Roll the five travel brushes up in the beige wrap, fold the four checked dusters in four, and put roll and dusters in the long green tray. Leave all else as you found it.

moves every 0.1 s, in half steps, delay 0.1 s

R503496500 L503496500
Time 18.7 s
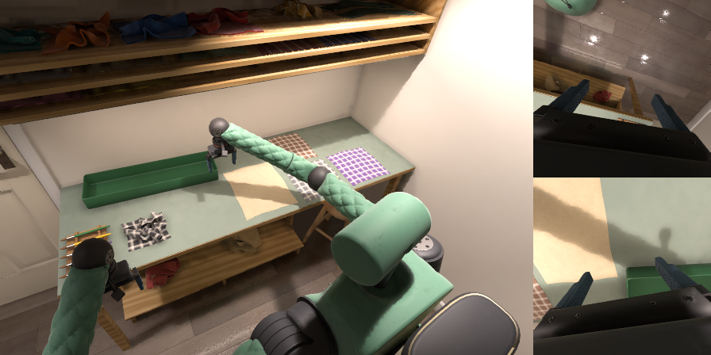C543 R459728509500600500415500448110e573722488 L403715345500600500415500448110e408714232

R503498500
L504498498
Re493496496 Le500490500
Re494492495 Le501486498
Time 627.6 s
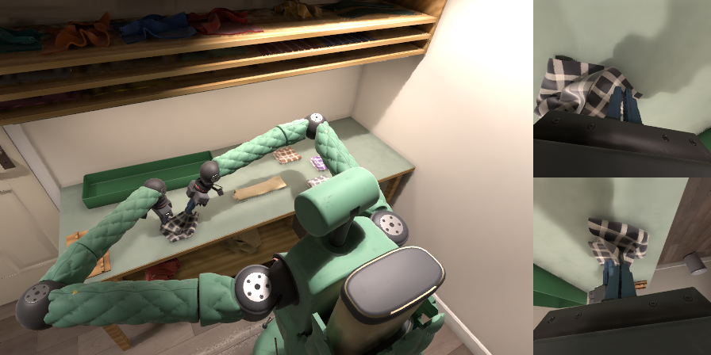C543 R427741450451583475547501412002e565674521 L400762450500600500428500570006e369693328

hold
hold
hold
L497490503500496500514
L493484508500492500509
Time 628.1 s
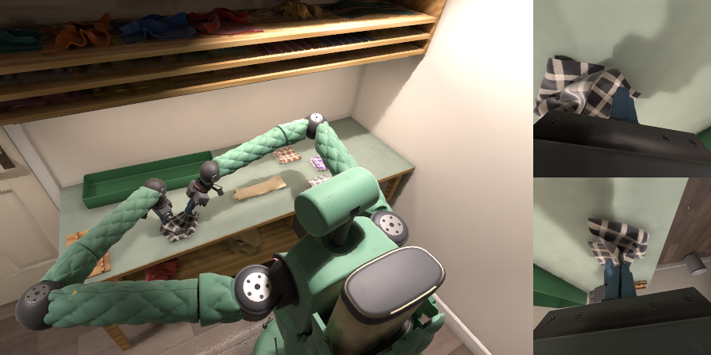C543 R427741450451583475547501412002e565674521 L400762450500600500428500569000e369693328

L492482509500488500500
L495484509500484500504
L498488509500476500500
L498492509500470500507
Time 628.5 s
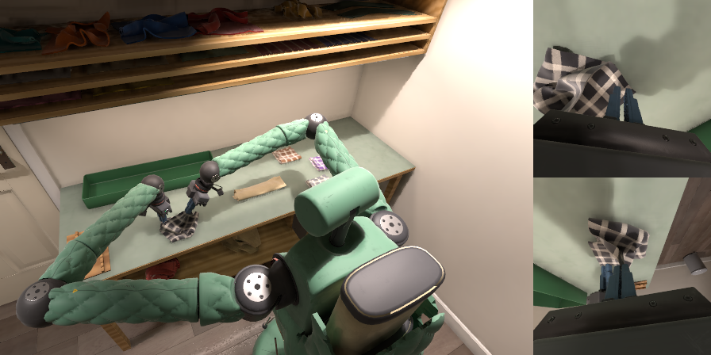C543 R427741450451583475547501412002e565674521 L398759452500600500421500561011e369692329

L498494509500468500500
L499494507500470500504e500492521
L499494507499470502500
L501492508500468500504
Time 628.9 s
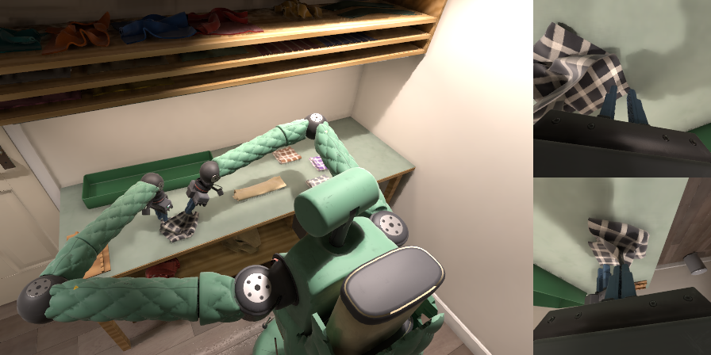C543 R427741450451583475547501412002e565674521 L397759454500600500408500540019e368691331

L502494507500468500500
L502496504500468500503
L503496503500468500500
L503496503502468501503
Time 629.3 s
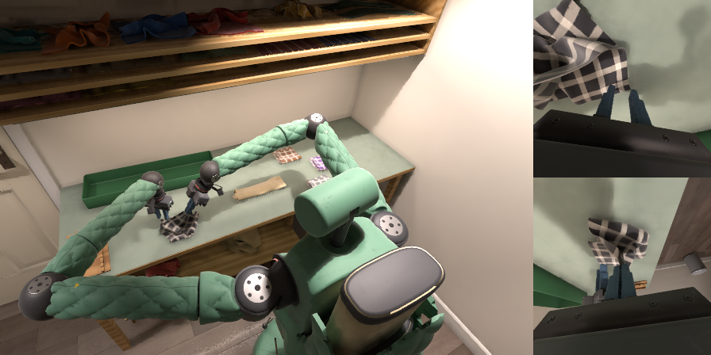C543 R427741450451583475547501412002e565674521 L397758455500600500401500517026e368690333

L506498502502468501500
L510498501500468500500
L511500499500468500500
L513500498500470500505e500496513
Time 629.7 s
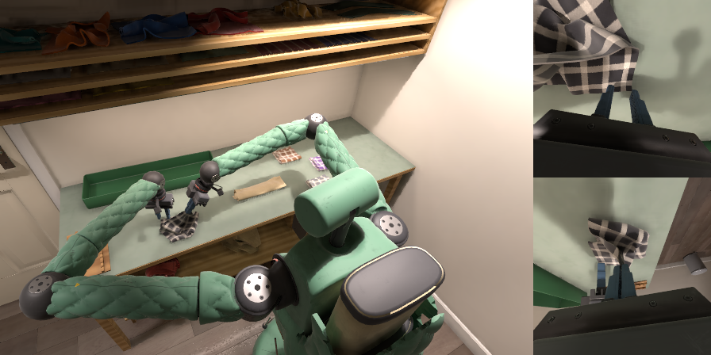C543 R427741450451583475547501412002e565674521 L398759456500600500400500492029e368691334

L513502498500468500500
L513502498500468500500
L511504496500470500500
L507502498500476500500
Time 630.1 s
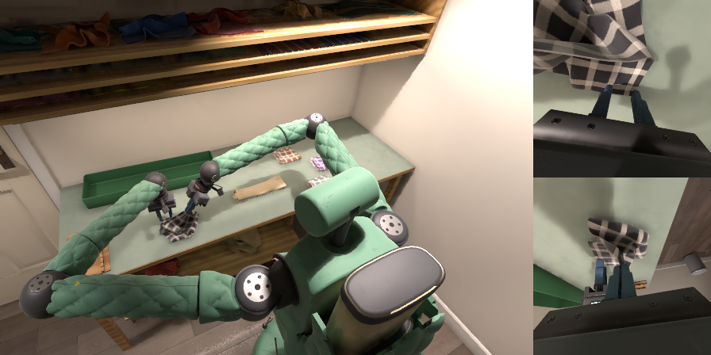C543 R427741450451583475547501412002e565674521 L400760455500600500405500468034e368690334

L505504497500486500500
L504506498500494500503
L504506498
L503504500
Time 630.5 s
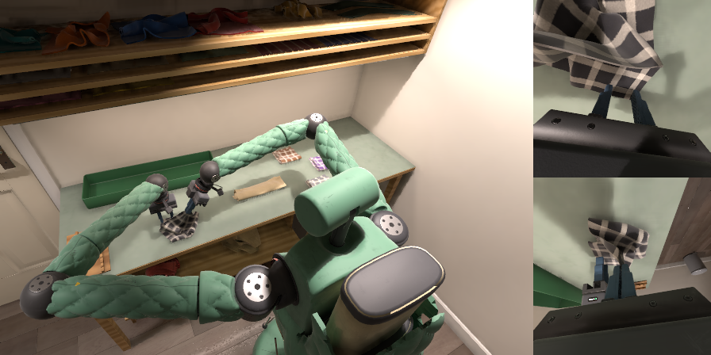C543 R427741450451583475547501412002e565674521 L401762455500600500409500459037e368691334

L503502500
L503500500500500500497
hold
hold
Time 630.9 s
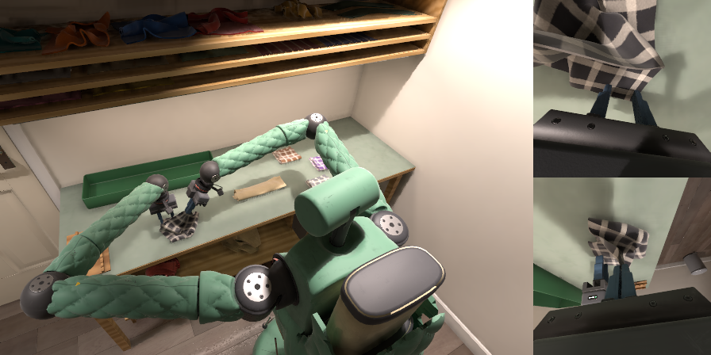C543 R427741450451583475547501412002e565674521 L401762455501600500409500459034e368691334

hold
hold
L501500498499500502496
hold
hold
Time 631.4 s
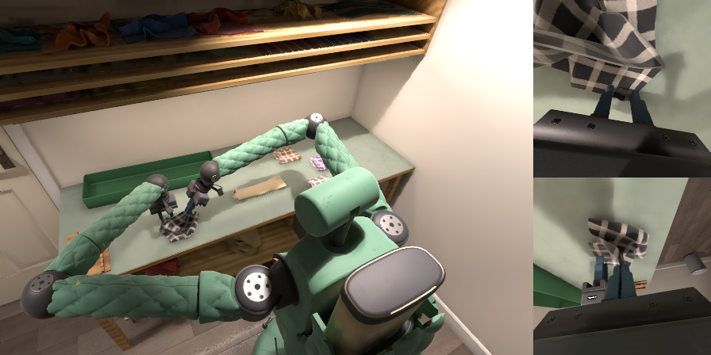C543 R427741450451583475547501412002e565674521 L401762455500600499409500459030e368691335

hold
L501500498502500501496
hold
L501500498500500500497
hold
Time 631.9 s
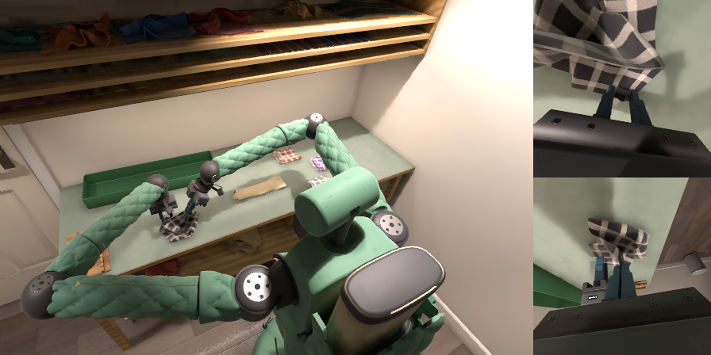C543 R427741450451583475547501412002e565674521 L401762455500600500409500459026e368691334

L501500498499502502497
hold
hold
hold
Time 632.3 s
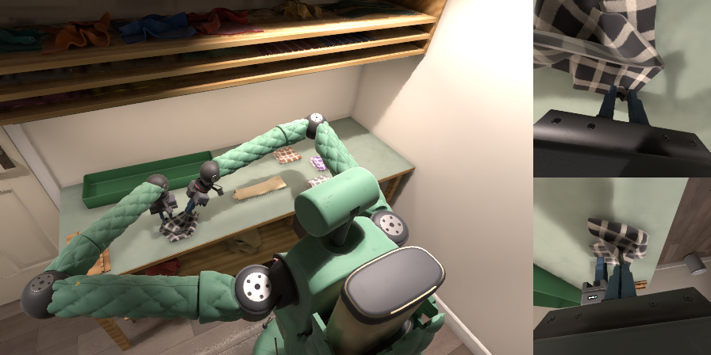C543 R427741450451583475547501412002e565674521 L401762455500600500408500460021e368691335

L501500498502500501497
hold
L501500498499500502497
hold
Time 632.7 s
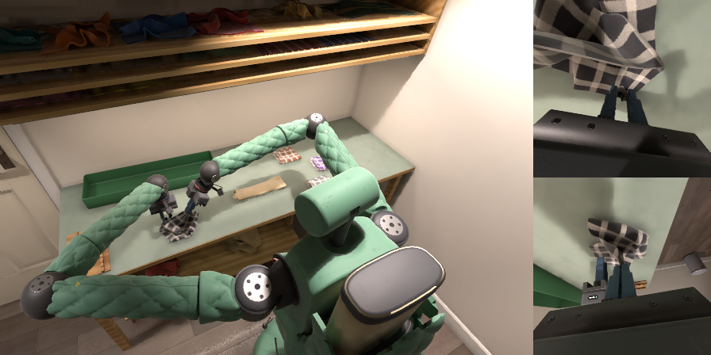C543 R427741450451583475547501412002e565674521 L401762455500600500409500460015e368692334

L501500498500500500497
hold
hold
hold
L501500498499500502497
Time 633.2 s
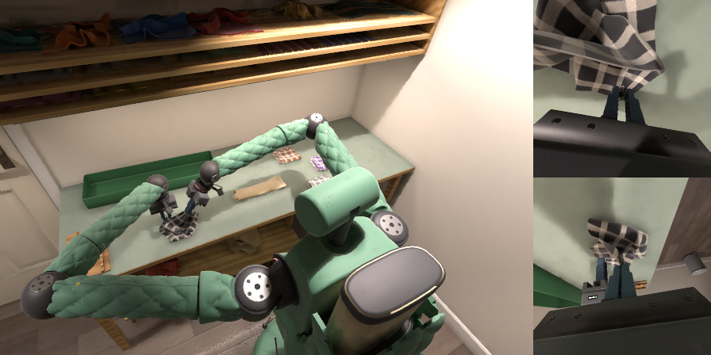C543 R427741450451583475547501412002e565674521 L401762455500600500409500460012e368692334

hold
hold
hold
L501500498500500500497
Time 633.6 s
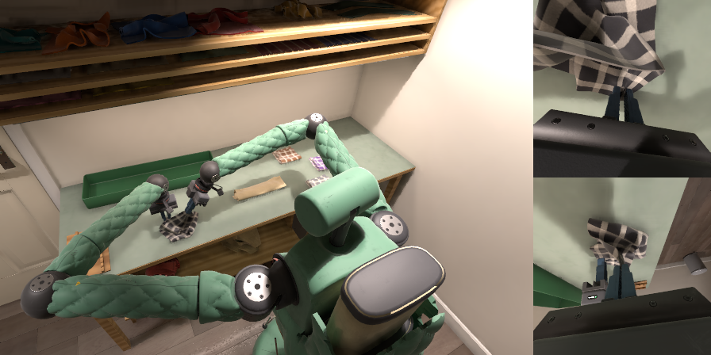C543 R427741450451583475547501412002e565674521 L401762455500600500409500459009e368692335

hold
L501500498500500500504
hold
L501500498502500501495
hold
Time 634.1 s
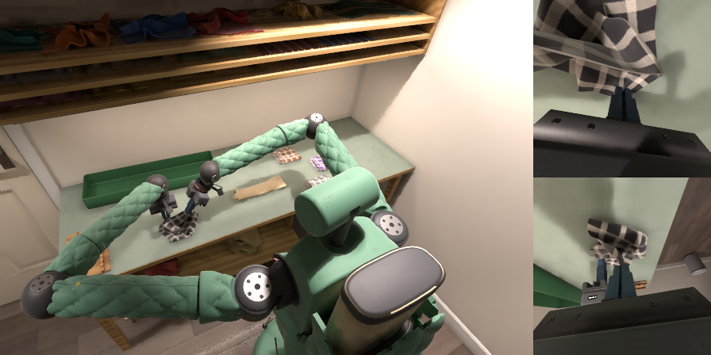C543 R427741450451583475547501412002e565674521 L401762455501600500409500459003e368692334

hold
hold
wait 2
R504494501498504499500 L501488498499496502500
R507490504498508496500 L500476497499494502500
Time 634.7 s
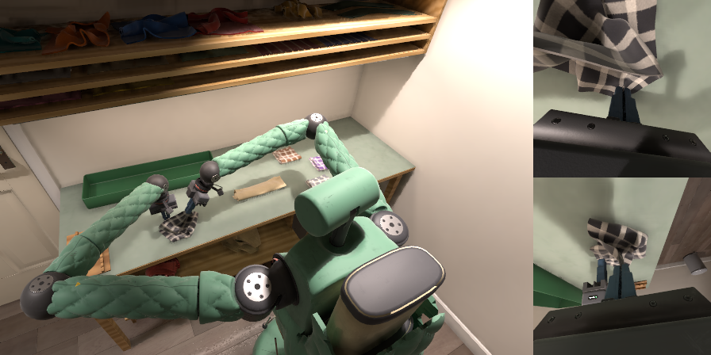C543 R427741450451583475547501412002e565674521 L401762455500600500409500459002e368692334

R512486505498508496500 L497464497500492500500
R513484506500508494500 L495460496500490500500e500490500
R515482513502516491500 L494456498504484501500e501488493
R517478523506524490500 L487452500509476502500e502492489
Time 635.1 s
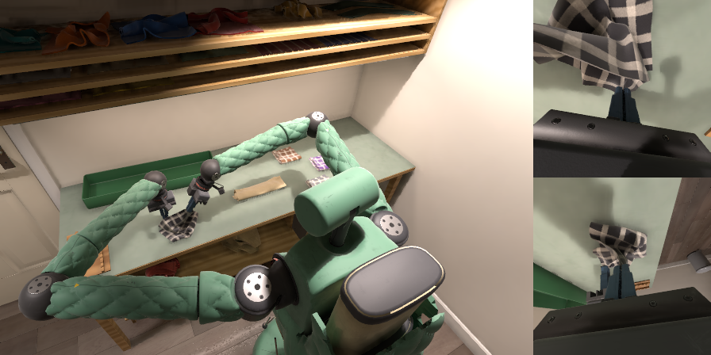C543 R429739451452585477542499409002e566671521 L400756455500600500411500454002e368690333

R520476533508528488500 L483450498510472503500e502496483
R520472541509528487500 L479444500513472503500e503492484
R521468547510530488500 L477442502513472503500e503492484
R518466547510530488500 L479444503512470505500e502494489
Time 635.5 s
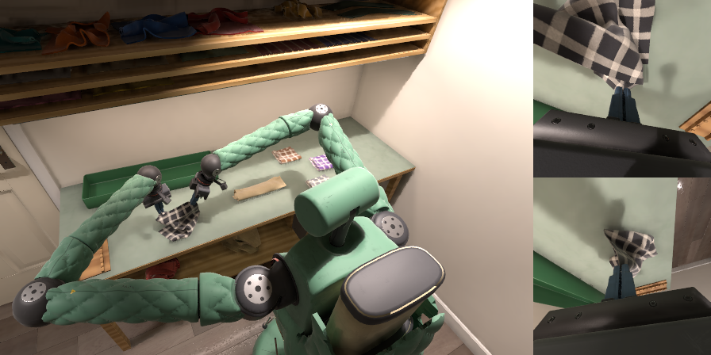C543 R432734458457590491523501403002e568659518 L396745455497600508422503437002e369688328

R513466546511528491500 L479444506513470503500
R506466542511526493500 L481448507516472503500
R499464541511526496500e485460477 L482452508517474502500
R497466537511522499500 L485454511517476502500
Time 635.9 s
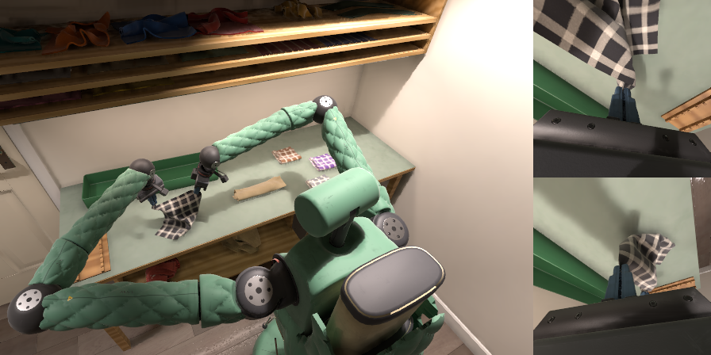C543 R435727468463593506501507400002e569648513 L391734456492598517438509422002e370687323

R499476523508514499500 L491470508513484500500
hold
R502496501502500501500
hold
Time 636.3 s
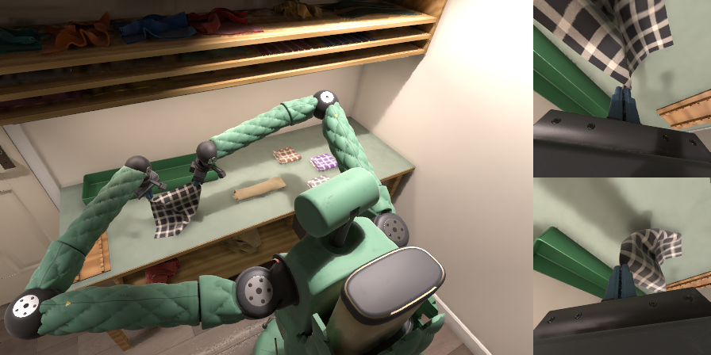C543 R434722474465592515491513401002e568642510 L388728458490596525448516416002e370687321

hold
hold
hold
R503498497
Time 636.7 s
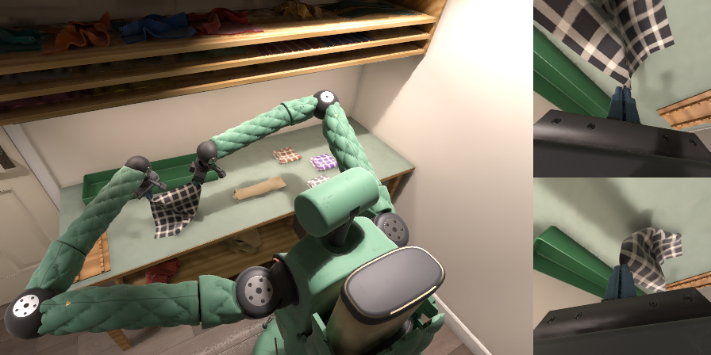C543 R434722474464592515491513401002e568642510 L388728458490596524448516416002e370687321

hold
hold
hold
R498480517504510501500 L493478508510488501500
R493464536510520501500 L484460515517476502500
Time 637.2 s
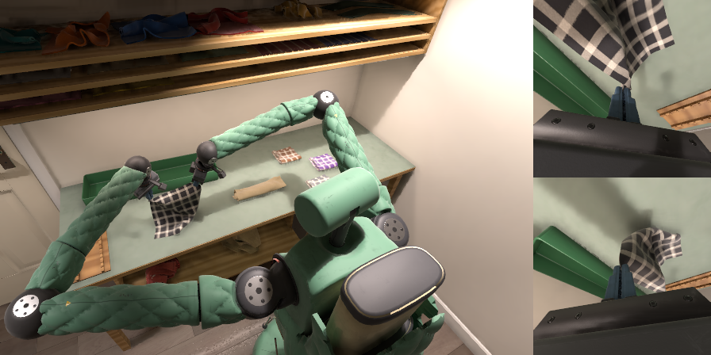C543 R434722474465592516490513401002e568642510 L388728458490596525448516416002e370687321

R490456542514522502500 L483452517520474501500
R492458540514522502500e480470475 L484452518521474500500
R492458540513522503500e477470472 L485450521523474501500
R493454536515520505500 L485450521523476501500
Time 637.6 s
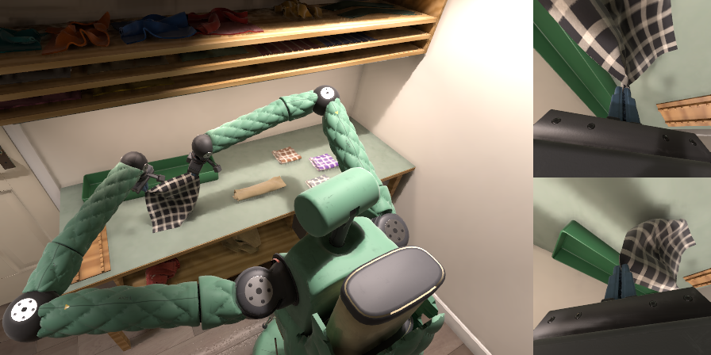C543 R432715482467590528476521405002e567635506 L384720462484592535464528411002e370686320

R493450533518516507500 L487448521523480501500
R492450530519512508500 L487446521523482501500
R492454528519512508500 L489448519526482501500
R493458523519512508500e479474472 L491456516526484501500
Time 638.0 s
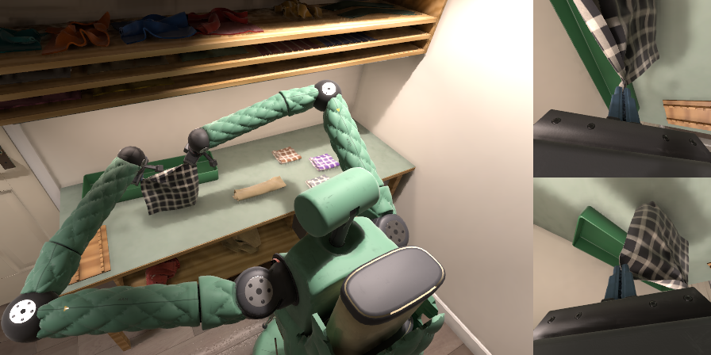C543 R429704491467583545462532413002e566627500 L380707467476584549480545413002e371685319

R497472513 L497474510516490500500
R502488501504502501500 L500488503
hold
hold
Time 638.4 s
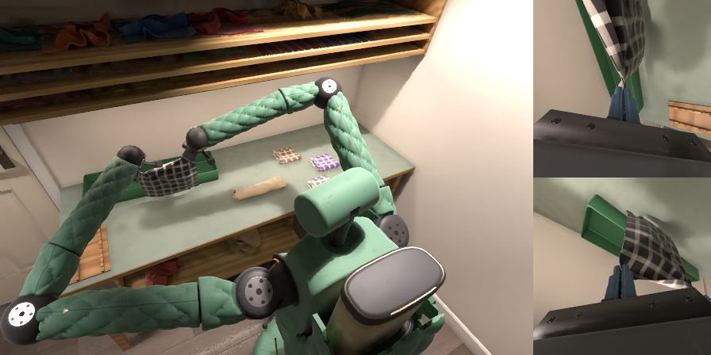C543 R428700493467579552458537417002e565622496 L379703469473579555485553417002e371685318

hold
hold
hold
hold
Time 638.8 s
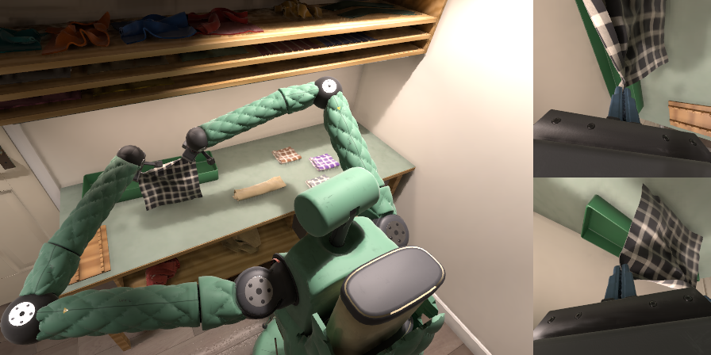C543 R428700493467579552458537417002e565622496 L379703469473579555485553417002e371685318

hold
hold
hold
hold
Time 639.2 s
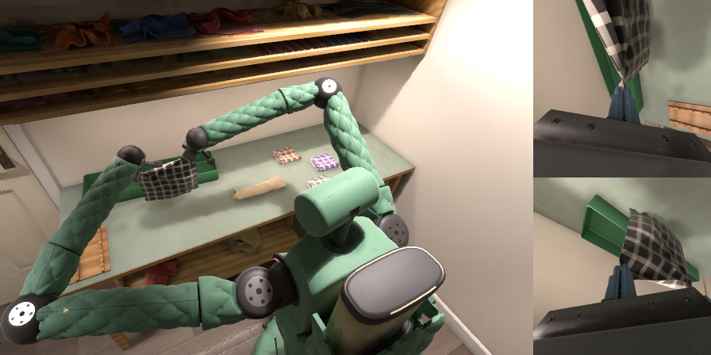C543 R428700493467579552458537417002e565622496 L379703469473579555485553417002e371685318

hold
hold
hold
hold
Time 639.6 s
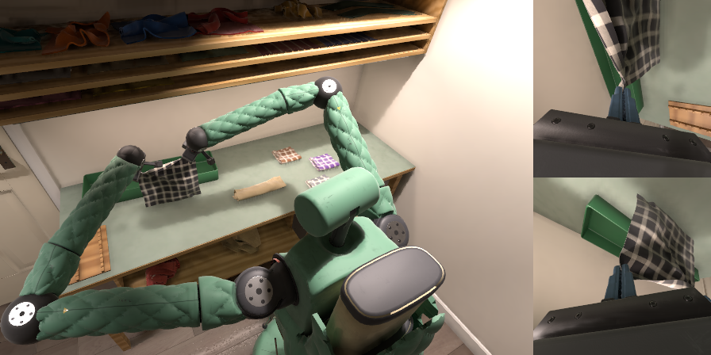C543 R428700493467579552458537417002e565622496 L379703469473579555485553417002e371685318

hold
hold
hold
hold
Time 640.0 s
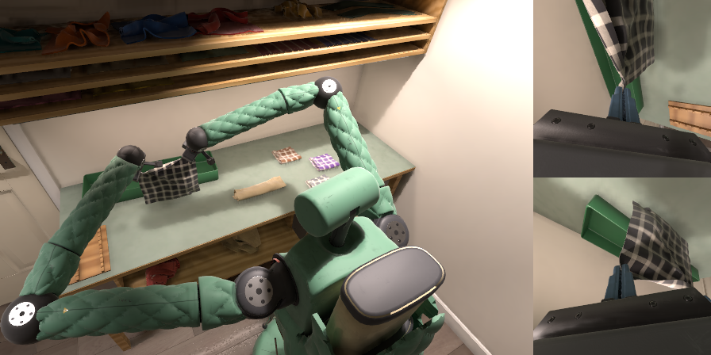C543 R428700493467579552458537417002e565622496 L379703469473579555485553417002e371685318

hold
hold
hold
hold
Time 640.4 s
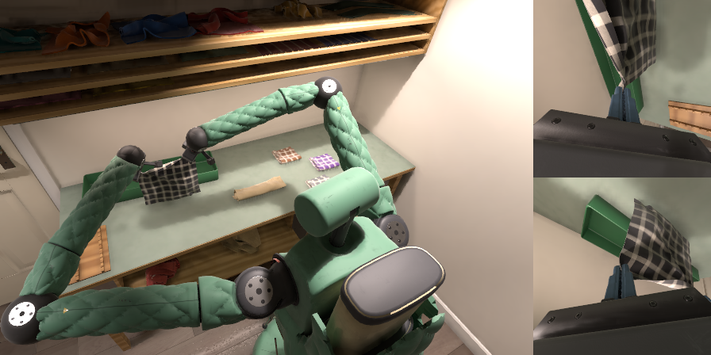C543 R428700493467579552458537417002e565622496 L379703469473579555485553417002e371685318

hold
hold
R497500513 L495500512
R491504526500500503500 L489502525
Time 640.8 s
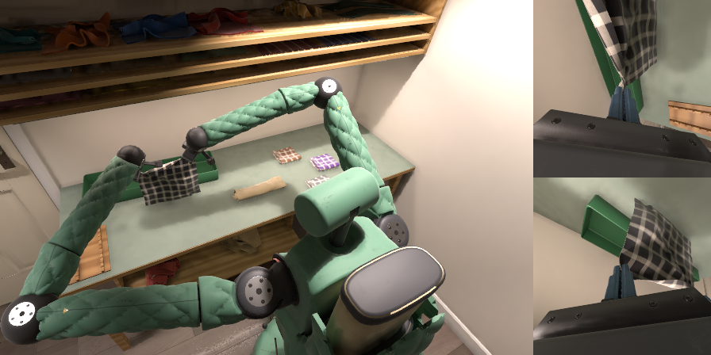C543 R428700493467579552458537417002e565622496 L379703469473579555485553417002e371685318

R492510525 L490506523
R498514514 L497508513
R503514500500500503500 L501514498e500500503
R507518492e485514503 L505518491502500501500
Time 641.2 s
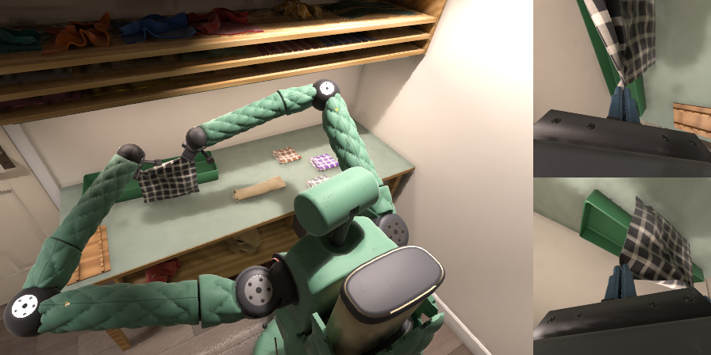C543 R426703498466579552457536417002e564625498 L377706474473579555485553416002e370685322

R508522488 L508520488
R511522484 L510524485500498500500
R515524476 L514524478501498498500
R519522469 L519520469501498498500
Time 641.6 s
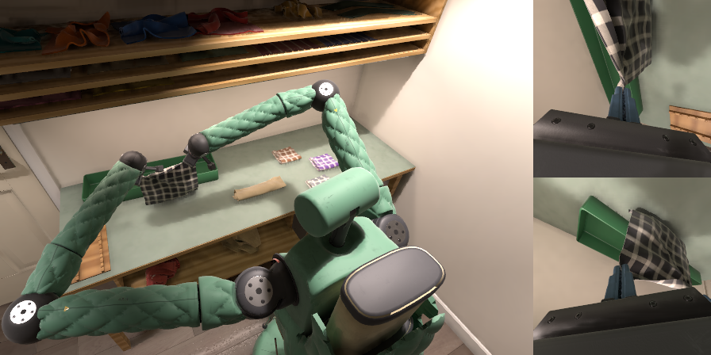C543 R427708495465578552457536417002e563626499 L378712471473579555486553417002e370686319

R523524461e483506496 L521520463501496498500
R525524458e484504494 L523522461500496497500
R524524460498500499500e483510498 L521524460498498496500
R523528461497500497500e482514500 L521526463497496495500
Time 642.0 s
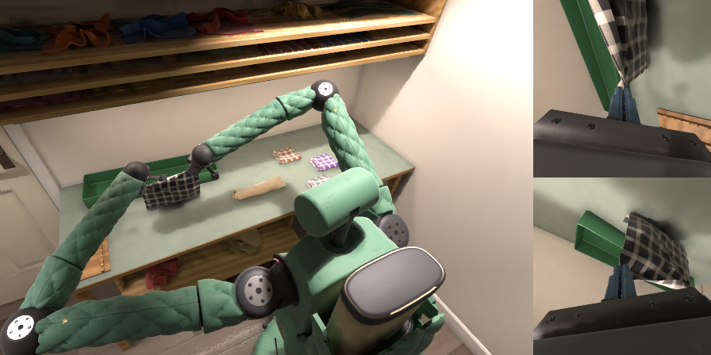C543 R432714486465578552457536417002e563626498 L382717463473579555488554417002e372690311

R521530463497500497500e480514502 L520528464497496495500
R523532461496500499500e480516502 L523530461494496495500
R521530460496500499500 L521528460494496495500
R522532459497500497500 L521530460495496496500
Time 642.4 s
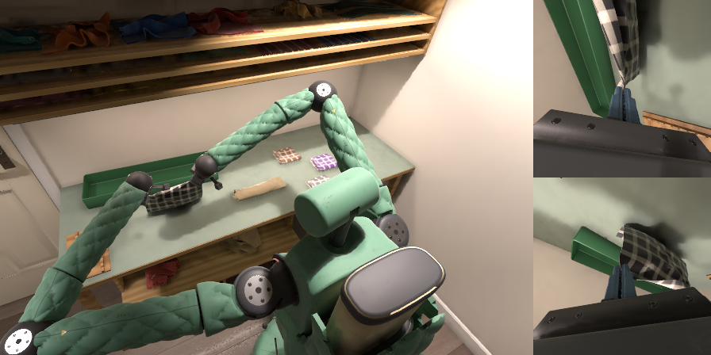C543 R436722478466580549458534416002e561627498 L386724454475582551493552415002e373693305

R521532460497500497500 L521530463495496493500
R521534460494500498500 L521530463494496492500
R523534461494500498500e480518502 L521532463491496492500
R523534461493500496500e479518500 L523534461488496492500
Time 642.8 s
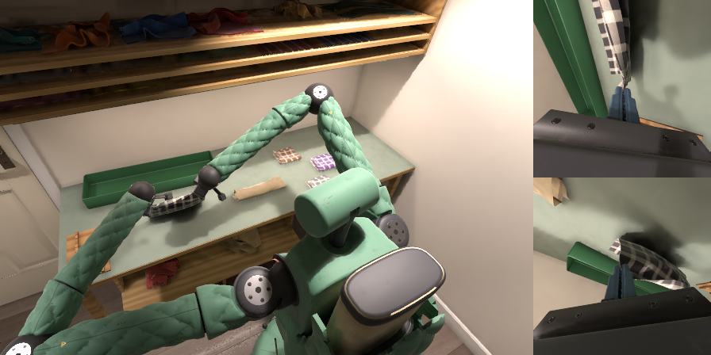C543 R440730469468582546459532415002e558629498 L390732446477585547498548412002e375696299

R523534461493500496500e478522505 L521534460487494491500
R523538461493500496500e476526506 L520534462487494491500
R520536464493500496500e478526505 L520534464487496491500
R520534462493498496500 L520532464487496491500
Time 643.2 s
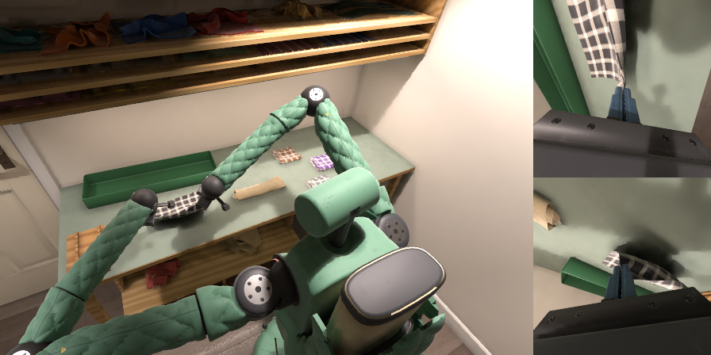C543 R444737462470585543459529413002e555632499 L394739439481590539504541409002e376698295

R518530463493498496500 L519528466487496491500
R520530464493500496500 L520524467487496491500
R521528466493500496500 L520522467485496493500
R520526464494500498500e480520502 L520520464485496493500
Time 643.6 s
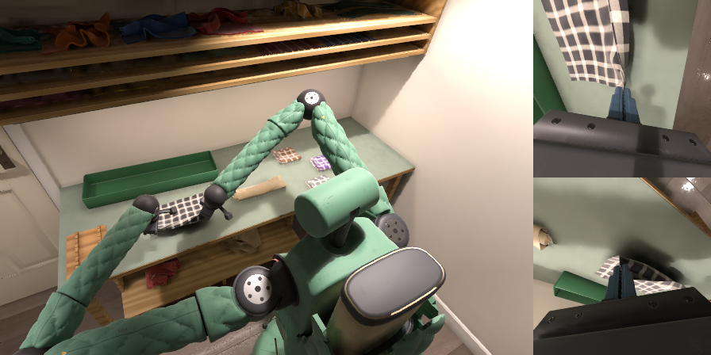C543 R448746453472589537461525411002e552636500 L398747430487595528509530405002e377699293

R520524464494498498500e480518499 L519518466485496493500
R519524466493498496500e480522502 L517518467485494493500
R516522472493500496500 L515518473485494493500
R514520478494500498500 L514518478485496490500
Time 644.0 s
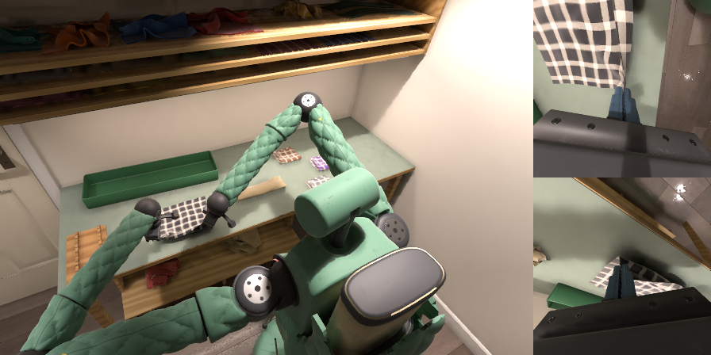C543 R452752445474591532462521410002e550639500 L402752423491598517514518403002e377700291

R510518485494500498500 L510518485487496491500
R505516491494500498500 L507518492487496494500
R504516495496500499500 L503518497488498495500
R503516497496500499500 L502520501491498495500
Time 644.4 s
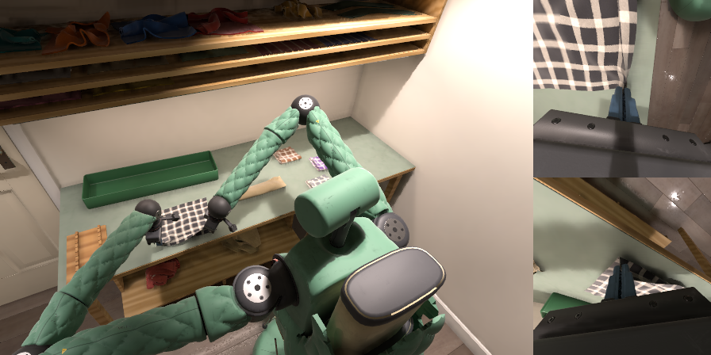C543 R453756443476593529463519409002e548643501 L403756420496600508517508402002e377700294

R503512497 L500518503491498495500
R503508497497498500500 L502514501490498497500
R503504500
L503504500498500499500
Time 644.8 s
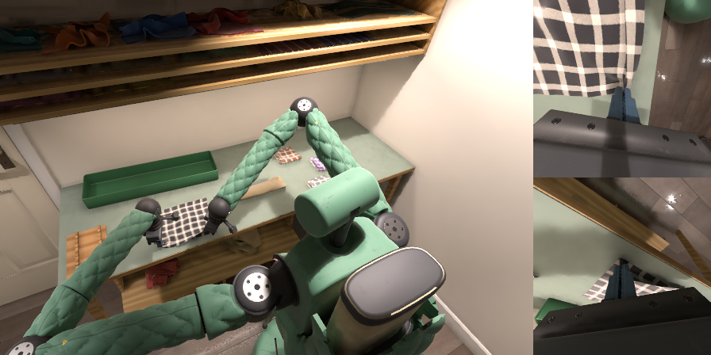C543 R453759442476593526464516408002e547646502 L403760421500600500519500402002e375699298

R501498498
hold
hold
hold
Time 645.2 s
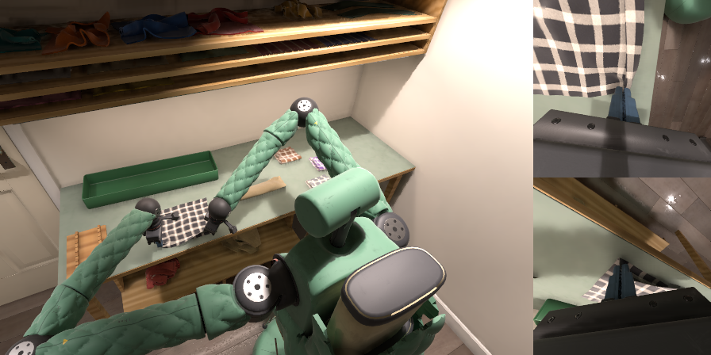C543 R453760442476593526464516408002e547647503 L403760421500600500519500402002e375699298

R503496500500500500514 L503504497500500500514
R504496498500500500510 L504502495500500500515
R505496497 L504500495
R505496497500500500506 L504498498500500500517
R507496498 L504492498
